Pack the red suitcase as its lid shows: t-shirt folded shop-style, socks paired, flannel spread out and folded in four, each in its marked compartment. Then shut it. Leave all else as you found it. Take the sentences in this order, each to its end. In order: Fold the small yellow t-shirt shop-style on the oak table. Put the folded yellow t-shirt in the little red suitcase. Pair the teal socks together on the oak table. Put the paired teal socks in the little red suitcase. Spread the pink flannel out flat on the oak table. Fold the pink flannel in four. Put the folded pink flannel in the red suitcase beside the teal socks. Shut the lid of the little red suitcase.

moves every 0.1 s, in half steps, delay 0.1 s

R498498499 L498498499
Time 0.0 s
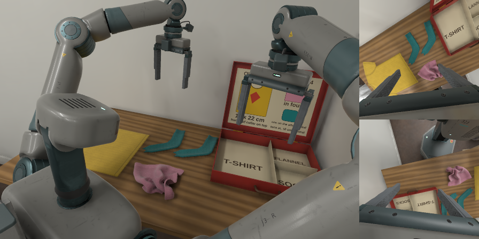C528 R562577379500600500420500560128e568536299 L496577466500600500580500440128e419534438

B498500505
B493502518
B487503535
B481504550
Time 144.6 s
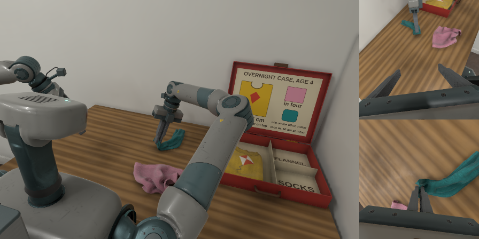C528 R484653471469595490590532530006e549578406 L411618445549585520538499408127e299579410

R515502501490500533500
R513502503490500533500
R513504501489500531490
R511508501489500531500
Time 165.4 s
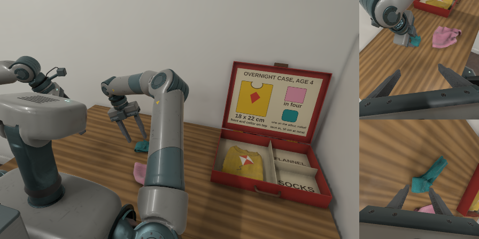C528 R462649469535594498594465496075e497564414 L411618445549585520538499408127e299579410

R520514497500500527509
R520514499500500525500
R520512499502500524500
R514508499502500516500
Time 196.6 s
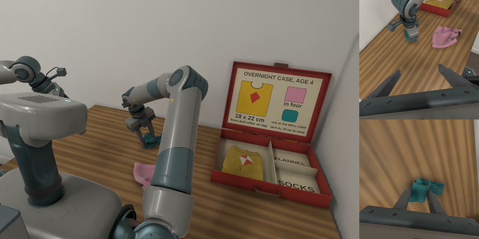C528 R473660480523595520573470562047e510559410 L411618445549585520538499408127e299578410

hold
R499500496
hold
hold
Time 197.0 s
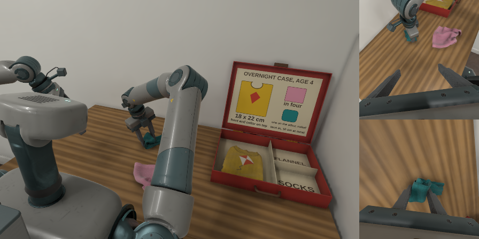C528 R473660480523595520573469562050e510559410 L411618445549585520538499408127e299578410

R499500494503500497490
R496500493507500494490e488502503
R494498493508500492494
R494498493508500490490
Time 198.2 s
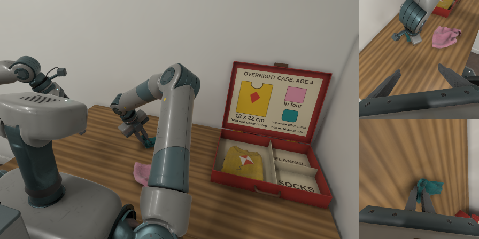C528 R471660478534589530568454558014e504558410 L411618445549585520538499408127e299578410

R500500498500500500493
R501500498500500500494
hold
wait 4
R495496495499508504500
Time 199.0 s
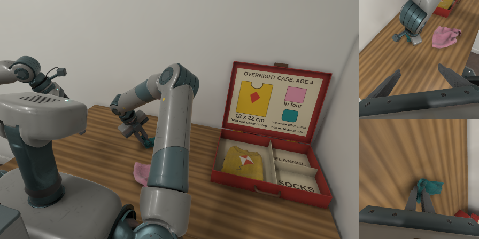C528 R471660478535589530568454558013e503558410 L411618445549585520538499408127e299578410

R490492494498516507500
R484488492496524509500
R480488493497526511500
R477486491497526511500
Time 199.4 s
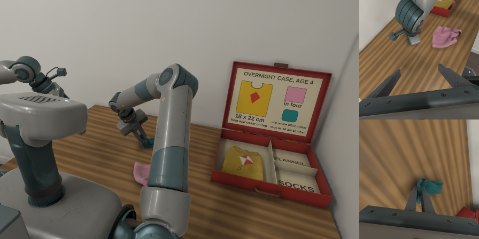C528 R468659477534591525575458551013e503558410 L411618445549585520538499408127e299578410

R476488494499524511500
R474488494497524511500
R472490496497526511500
R471494501497526511500
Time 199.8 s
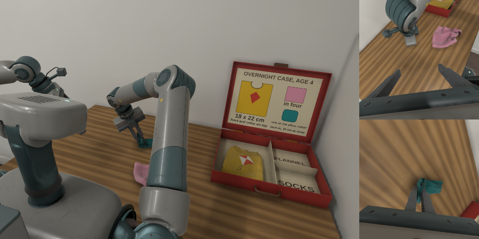C528 R464658477531593518584464540013e501560411 L411618445549585520538499408127e299578410

R472496503499526511500
R470498503499524511500
R470498503497526511500e488530519
R470498505497526511500e496540524
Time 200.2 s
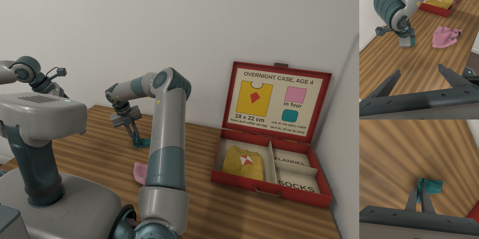C528 R459657477527595512591470527013e498562413 L411618445549585520538499408127e299578410

R470498505497526513500
R471500507497526511500
R470498505497524511500
R472498505499524511500
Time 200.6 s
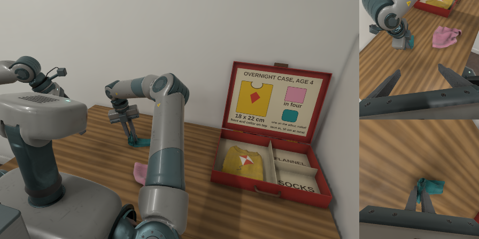C528 R453657479522597506596477513013e497568416 L412618445549585520538499408127e299578410

R476498504499526511500
R480498503497526513500
R482498502497524511500
R488498503498516509500
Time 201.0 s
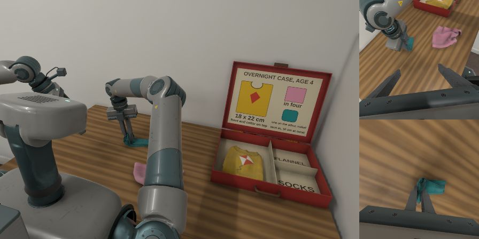C528 R449657480516599501599484499013e495571418 L411618445549585520538499408127e299578410

R494498499
hold
hold
hold
R501498498500502500500
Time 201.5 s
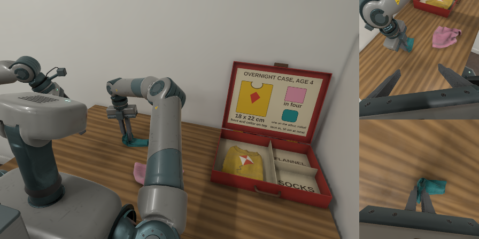C528 R448657480514599499599486494013e495572419 L411618445549585520538499408127e299578410

hold
R501498498500498508500
R501500498501492520500
R504500499502490533500
R506500499501494539500
R507498496501498539500
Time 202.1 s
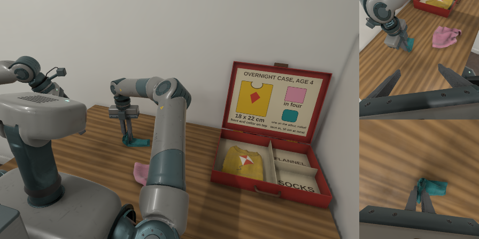C528 R448657480502600500600498498013e506573419 L411618445549585520538499408127e299578410

R505498497501500539500
R505498497501500539500
R508500498499500539500
R508498498499500539500
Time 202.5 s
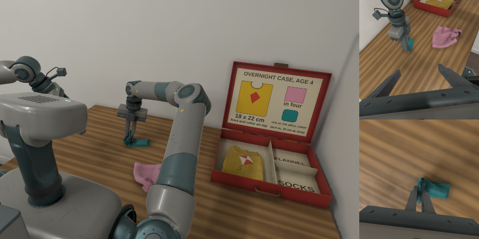C528 R448658480482598501598518499013e518576418 L411618445549585520538499408127e299578410

R508496498499500539500
R508494498501500539500
R510494498501500539500
R510496498499500539500
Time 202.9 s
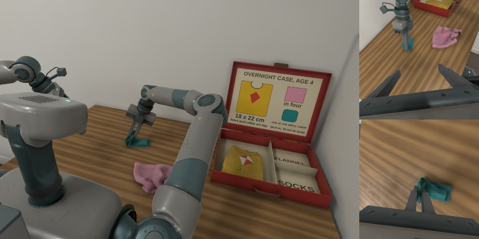C528 R450657480457590501590543499013e537586416 L411618445549585520538499408127e299578410

R508494498499500539500
R508494498499500539500
R508494498501500539500
R510494498501500539500
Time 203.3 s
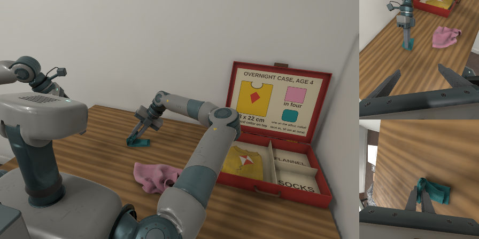C528 R451657480438578501578562499013e549598414 L411618445549585520538499408127e298578410

R510496498501500539500
R510496498499500539500
R510496498499500539500
R510494498499500531500
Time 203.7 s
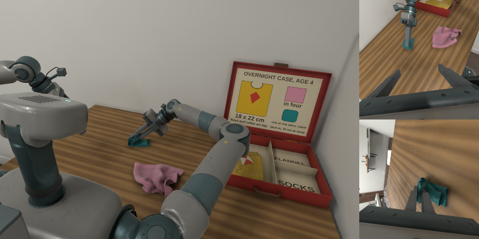C528 R453656480422562501562578499013e557612411 L411618445549585520538499408127e298578410

R508496498501500520500
hold
hold
hold
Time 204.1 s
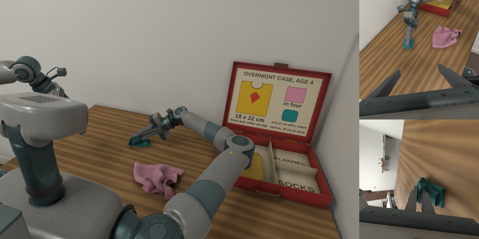C528 R454656480415553501553585499013e559617409 L412618445549585520538499408127e298578410

hold
hold
hold
R500496498
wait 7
L505504511501504498489
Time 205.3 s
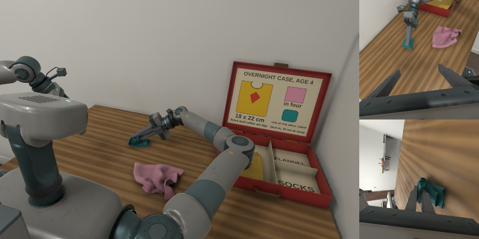C528 R454656480415553501553585499013e559617409 L411618445549585520538499408127e298578410

L511512526503510495477
L514522542502514493500
L518526549502516493489
L521530552501514494500
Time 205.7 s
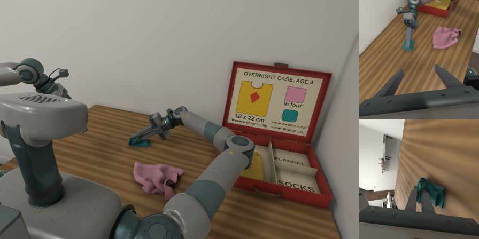C528 R454656480415553501553585499013e559617409 L413621451553583517531499405093e299582413

L524532554502514493488
L526538555502514493500e521514534
L530540556502516493489
L532544554502516493500
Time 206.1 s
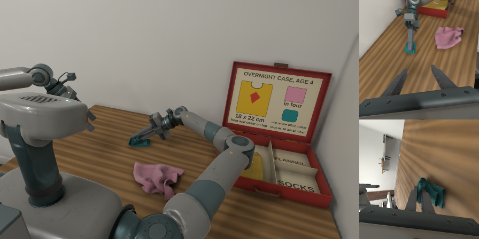C528 R454656480415553501553585499013e559617409 L417627460557581513524499403071e301584417

L531548552502514493488
L532550546502514493500
L533552541502514493488
L536552537502514493500
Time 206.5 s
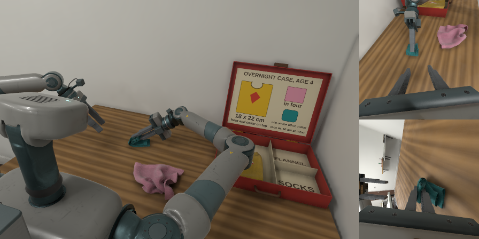C528 R454656480415553501553585499013e559617409 L423637470562578507513498401046e307589426

L537554532502514493489e532520539
L542552527502514493500
L543552522502514493494
L543550516503512495500
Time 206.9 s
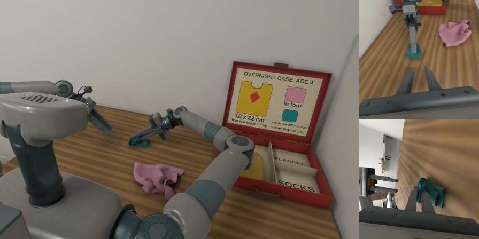C528 R454656480415553501553585499013e559617409 L429645475565576502505499400030e311591431

L540548513503510495500
L537542507
R501498498 L530534505
L521520501
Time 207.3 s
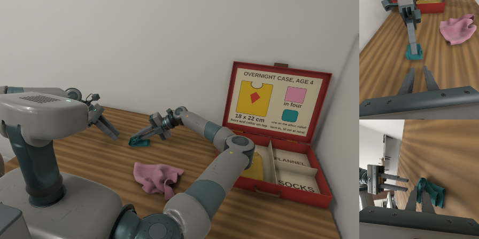C528 R454656480415553501553585499013e559617409 L437655478567574499499500400029e317596438

L510508500
hold
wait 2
L509500502
L517502504
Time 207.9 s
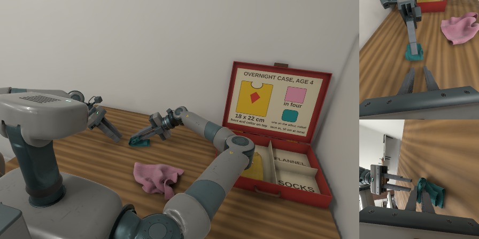C528 R454656480415553501553585499013e559617409 L438656478567574500499500400029e318597439

L524504506e527494518
L526504506
L526502506500500500500
L524504506
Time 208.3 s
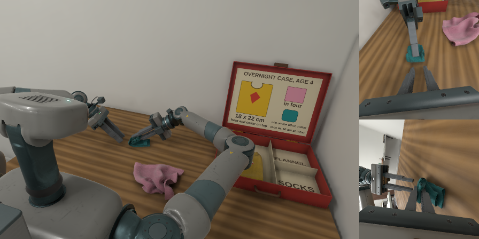C528 R454656480415553501553585499013e559617409 L442657479567574499499500400029e322596441

L517502504
hold
hold
hold
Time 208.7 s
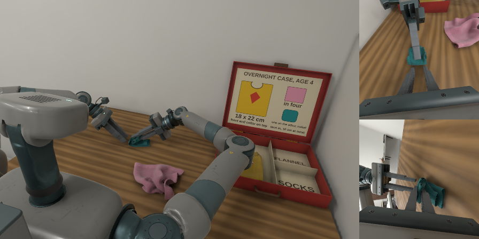C528 R454656480415553501553585499013e559617409 L444657480567574499499500400029e324596442

R498494499500500500510
R498492499500500500514
R495490497
R495488497500500500508
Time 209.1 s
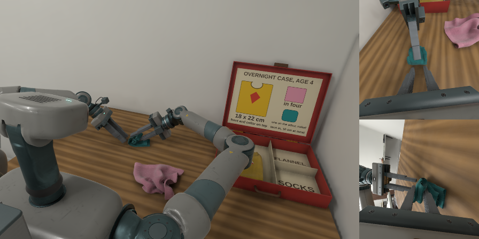C528 R453655480415553501553585499027e559616409 L444657480567574499499500400029e324596442

R495488497
R496488499500500500507
R496490499
R495490497500500502507
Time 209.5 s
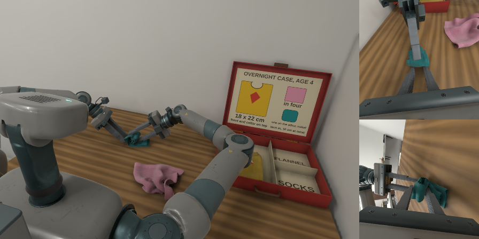C528 R453654480415553501553585499042e559615410 L444657480567574499499500400029e324596442

R495488497
R495488497500500500508
R495488497
R495490497
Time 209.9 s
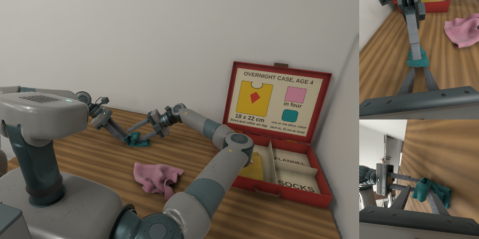C528 R452652480415553501553585499057e558615410 L444657480567574499499500400029e324596442

hold
R498496499
hold
hold
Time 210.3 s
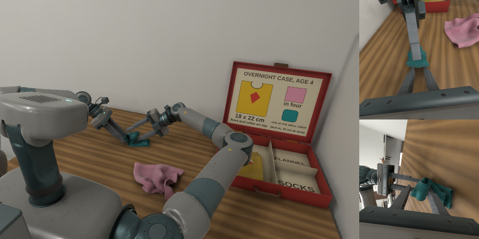C528 R451651480415553501553585499057e558614410 L444657480567574499499500400029e324596442

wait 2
R507496494502500491500e498474499
R512496489502500481500
R516496490501500469500
R517500492499500463500
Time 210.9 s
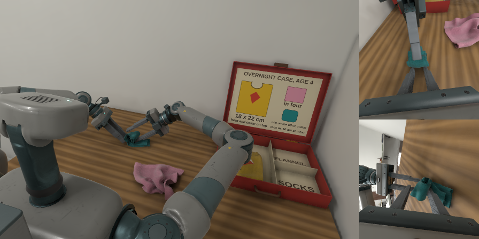C528 R452651480418557501557582499057e557610410 L444658480567574499499500400029e324596442

R520504497499500463500
R522506499499500463503
R524506498500500465500
R526504498502500465506
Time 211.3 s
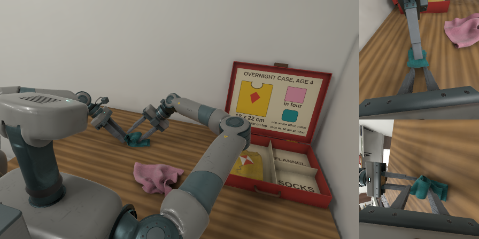C528 R455652479432573501573568499057e553598411 L444657480567574499499500400029e324596442

R528504497502500465500 L503498497
R528502497500500465500 L506498499
R530502497499500469500 L508498498
R531502499500500473506 L510498498
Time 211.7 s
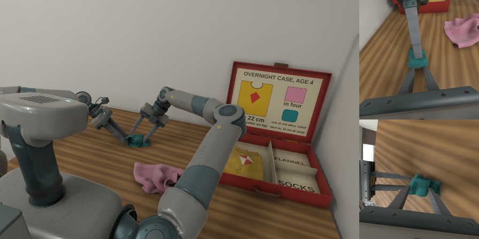C528 R460653479450587501587550499063e545585412 L445657480567574499499500400029e324596443

R533502498500500475500 L510498498
R534502498500500475500 L510498498
R534502498500500475500 L510498498
R534502496500500473507 L510498498
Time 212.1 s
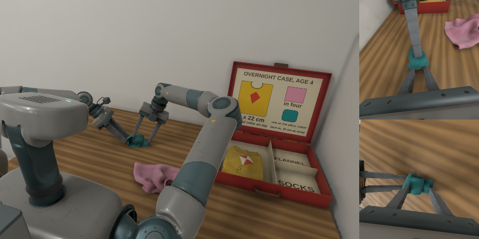C528 R465654479463593500593537499069e542581412 L446657480567574499499500400029e325596443

R532504496502500473500 L510498498
R532504496500500475500 L508496498
R522502499500500484500 L506496499
hold
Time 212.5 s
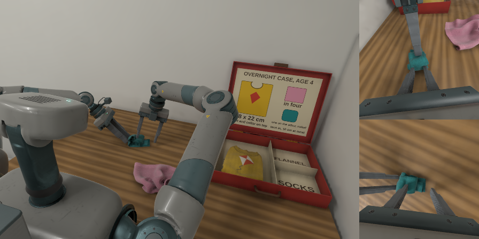C528 R471655479479598500598521499076e536576412 L447657480567574499499500400029e326595444

R506498499
hold
hold
hold
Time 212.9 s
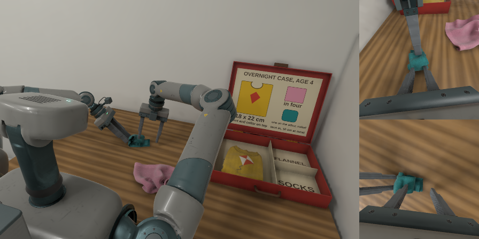C528 R472655479481598500598519499076e536576412 L448657480567574499499500400029e327595444

R500496498 L487494497
R500494498 L472492496
R500492498 L460488497e473504484
R501488498502500500507 L456486498e470500480
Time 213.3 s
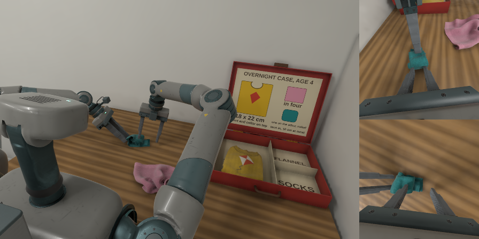C528 R471654479481598500598519499076e536576412 L444656480567574499499500400029e323596442

R501474498501500494500 L452482497
R501458498501500487509 L446478497500500500503
R500444498500500482500 L440476498
R497444497499500480507 L437474497
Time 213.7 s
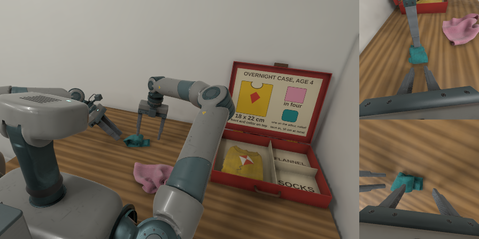C528 R472648479487599501599513499090e532571411 L434653481567574500500500400032e316597437

R485458498499500480500 L440474498
R471476499500500482507e426476510 L440474498
R459488500500500482500e419484514 L440474498
R455490501502500481507 L438474499500500502503
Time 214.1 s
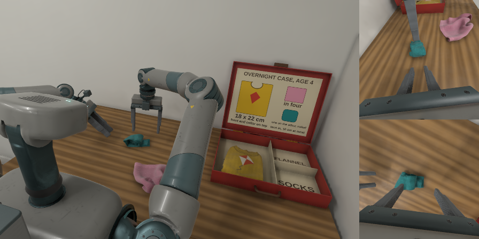C528 R468643479497600500600503499104e524567412 L425650481567574500500500400032e310598433

R455492501502500481500 L437474497e470502470
R455492501502500481507 L444476497e472502472
R455492501500500482500 L462482497
R457492500500500482500 L481490498
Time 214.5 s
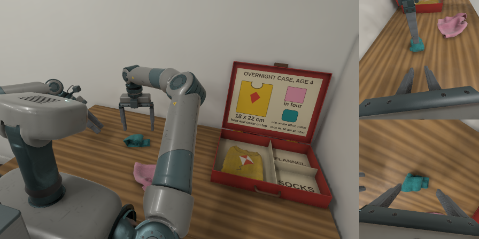C528 R460642480509600500600491499118e510565414 L414646480567574500500500400035e304599427

R471494499
hold
hold
hold
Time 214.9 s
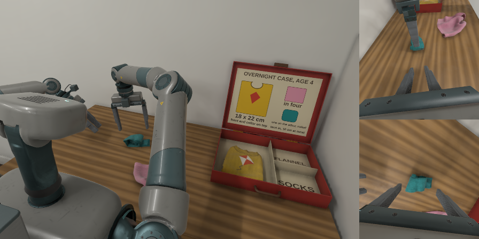C528 R455641480515599500599485499118e499565415 L413645481567574500500500400035e303599426

hold
R501506498500498508497
R502514500500496518496
R506520499500496525500
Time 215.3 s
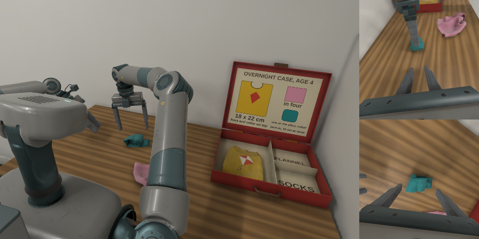C528 R455642480511599500599489500114e503566415 L412645481567574500500500400035e303599426

R505520497500496527500
R505520497500496527500
R503520497501496529497
R503522497499496529500
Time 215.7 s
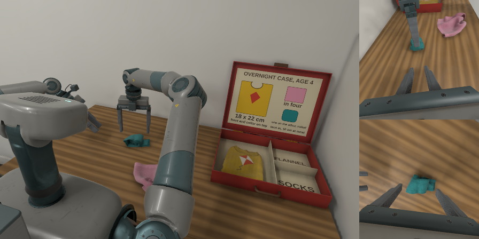C528 R456646480495600500600505502111e514569415 L413645481567575500500500400035e303599426

R505522497498496527500
R503528497
R501534498500498508500
R500540498
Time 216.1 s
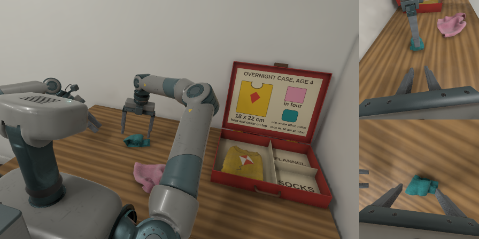C528 R456651480484599499599516504111e522573416 L413645481567575500500500400035e303599426

R501540498
R503530497
R501520498
R501514498
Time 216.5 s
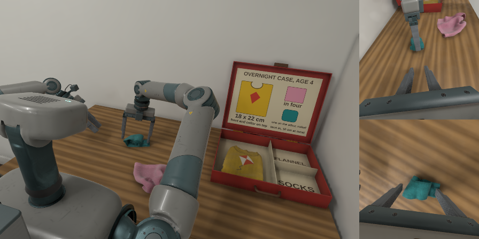C528 R456657480483599499598517504111e523577417 L413645481567575500500500400035e303599425

R501512498
R501508498
hold
hold
hold
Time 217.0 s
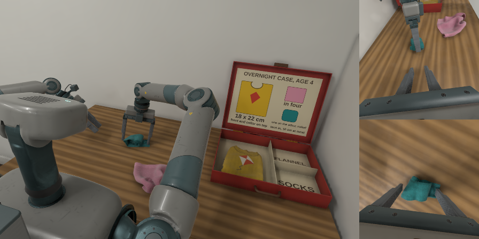C528 R456659480484599500599516504111e523578417 L413645481567575500500500400035e303599426

R504500499499500504493
R508500498499500506487
R510498498500500510500
R512496497500500510490
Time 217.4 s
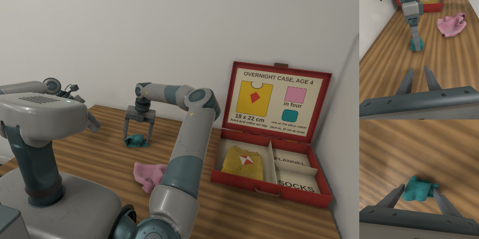C528 R457659480481598499598519504098e526578417 L413645481567575500500500400035e303599426

R512496497499500513490
R512496497499500513496
R512496499499500515500
R510496498499500515493
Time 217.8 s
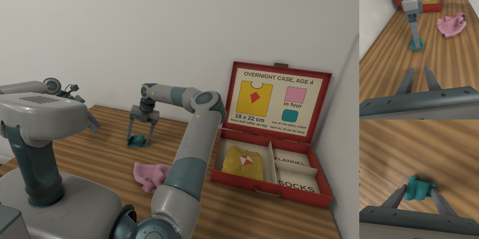C528 R459658480474597499597526504084e531581416 L413645481567575500500500400035e303599426

R512496499499500515500
R510494500499500515495
R512496499499500515500
R512496497499500515493
